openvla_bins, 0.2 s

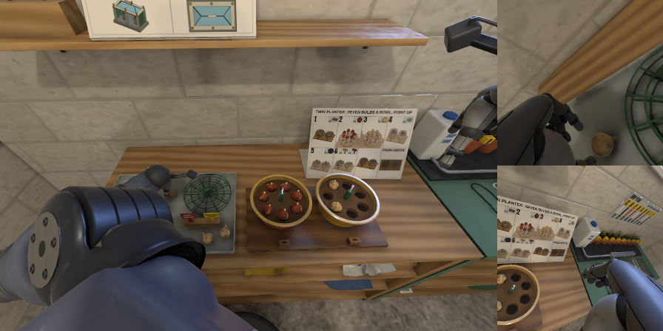R 364 -39 355, 0 68 73, 68 -54 49, 96, tips 15 -12 123, 21 106 124, 4 106 125, -13 107 122, -28 104 102. L -323 93 783, -20 69 69, 32 71 -62, 24, tips 15 -20 124, 15 -74 126, 6 -43 73, -10 -40 65, -22 -39 59. Base. Head 43 47. Camera 697, 0 -68 -73

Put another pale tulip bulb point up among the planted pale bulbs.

128 128 128 128 128 128 255 128 128 128 128 128 128 128 128 128 128 128 128 128 128 128 128 127 127 115 101 155 63 128 128 128 128 128 128 128 128 128 128 128 128 128 128 128 128 128 128 128 128
